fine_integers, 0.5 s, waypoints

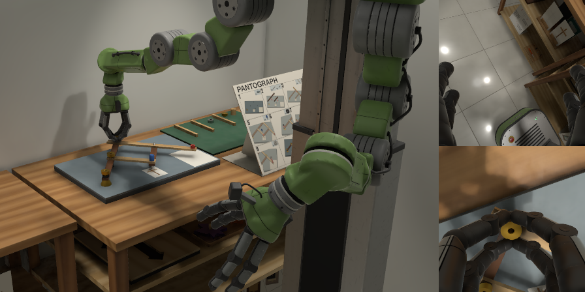R 93 -758 73, 0 0 -100, -94 33 0, 0, tips 19 -8 145, 18 6 145, -18 6 146, -18 -7 145. L 523 192 252, 41 -55 -73, -52 -80 31, 126, tips 18 74 147, 18 -74 147, -18 -74 147, -18 74 147. Base. Camera 1137 838 809, -64 -67 -38, -73 68 2
9313,-75786,7278,-18207,25571,58,0,1879,-817,14543,1843,564,14494,-1842,646,14564,-1842,-669,14543,52302,19225,25249,24820,-5801,7695,12610,1844,7399,14658,1842,-7406,14654,-1842,-7406,14654,-1842,7405,14655,0,0,0

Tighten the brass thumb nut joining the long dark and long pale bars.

9341,-75726,7302,-18348,25483,74,1829,1795,-1692,14670,1842,1665,14665,-1842,1706,14722,-1842,-1740,14706,52307,19223,25251,24823,-5800,7687,12610,1844,7402,14656,1842,-7410,14652,-1842,-7410,14652,-1842,7410,14652,7,0,1
